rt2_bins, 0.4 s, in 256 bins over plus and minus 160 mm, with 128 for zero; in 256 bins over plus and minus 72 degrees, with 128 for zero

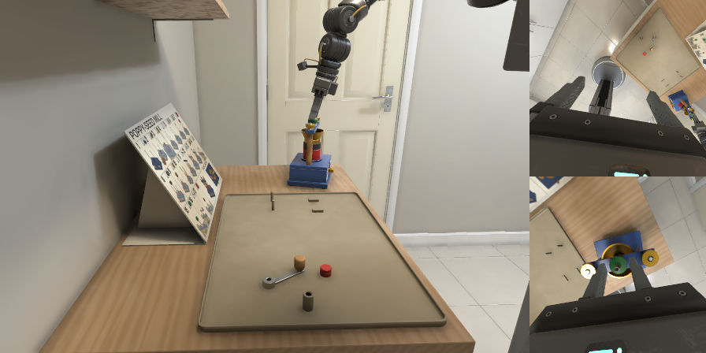R 170 -696 1083, 18 -19 -97, -72 -69 0, 40. L 455 -50 1431, 0 0 -100, 0 -100 0, 110. Base. Camera 876 193 1275, -48 -81 -34, -86 51 -1

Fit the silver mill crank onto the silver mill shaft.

0 143 150 151 126 125 141 162 128 128 128 128 128 128 0 128 128 128
